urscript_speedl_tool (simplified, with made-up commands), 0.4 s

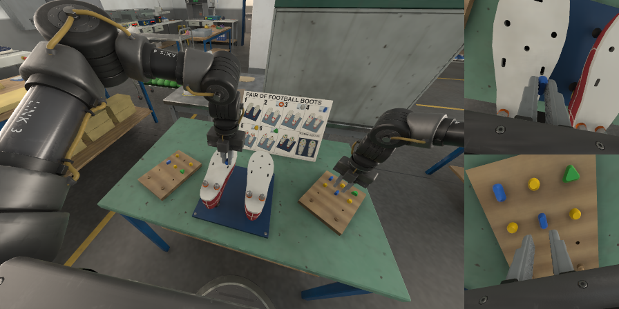R 427 520 342, 0 100 0, 65 0 -76, 21. L -17 399 373, 0 100 0, 96 0 -27, 11. Base. Camera 593, 0 71 71, 100 0 0

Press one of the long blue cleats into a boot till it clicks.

right: speedl(in_tool([0.015, 0.006, 0.028, 0.00, 0.00, 0.00]), a=5)
right: rq_move(206)
left: speedl(in_tool([0.000, 0.001, -0.001, 0.00, 0.00, 0.00]), a=5)
left: rq_move(255)
set_base([0.000, 0.000, 0.000])
